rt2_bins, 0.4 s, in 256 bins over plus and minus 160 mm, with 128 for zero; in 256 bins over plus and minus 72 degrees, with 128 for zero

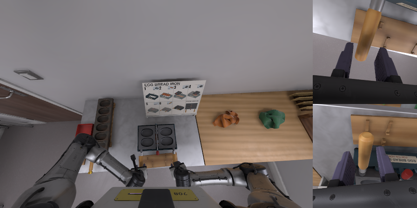R 84 -130 123, 19 1 -98, -31 95 -5, 40. L 73 103 125, 20 1 -98, 15 -99 2, 40. Base. Head 0 69. Camera 216 0 916, 36 0 -93, 0 -100 0

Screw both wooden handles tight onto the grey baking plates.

0 108 127 130 89 106 205 147 108 127 130 112 94 160 147 128 128 128 128 128
